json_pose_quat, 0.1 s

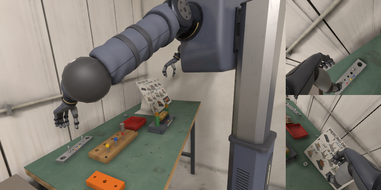R 501 -251 1113, 0 -1 -100, 77 64 0, 39, tips 15 20 124, 21 74 125, 4 74 126, -12 75 122, -28 76 109. L 463 511 954, 0 0 -100, -92 -40 0, 62, tips 15 -9 124, 21 -85 125, 4 -85 125, -13 -86 121, -27 -88 109. Base. Camera -240 598 1206, 78 -59 -21, -62 -78 -8
{"right": {"position": [0.501, -0.251, 1.113], "rotation": [0.002, 0.425, 0.905, -0.003], "gripper": 0.039, "thumb": [0.015, 0.020, 0.124], "index": [0.021, 0.074, 0.125], "middle": [0.004, 0.074, 0.126], "ring": [-0.012, 0.075, 0.122], "little": [-0.028, 0.076, 0.109]}, "left": {"position": [0.463, 0.511, 0.954], "rotation": [0.001, 0.837, -0.548, 0.000], "gripper": 0.062, "thumb": [0.015, -0.009, 0.124], "index": [0.021, -0.085, 0.125], "middle": [0.004, -0.085, 0.125], "ring": [-0.013, -0.086, 0.121], "little": [-0.027, -0.088, 0.109]}, "base": [0.000, 0.000, 0.000]}

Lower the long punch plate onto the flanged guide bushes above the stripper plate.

{"right": {"position": [0.500, -0.251, 1.113], "ring": [-0.012, 0.074, 0.122], "little": [-0.028, 0.077, 0.109]}, "left": {"position": [0.466, 0.508, 0.906], "rotation": [-0.001, 0.868, -0.497, -0.001], "gripper": 0.063, "thumb": [0.015, -0.008, 0.124], "index": [0.021, -0.086, 0.125], "middle": [0.004, -0.086, 0.125], "ring": [-0.013, -0.087, 0.121], "little": [-0.027, -0.089, 0.109]}}
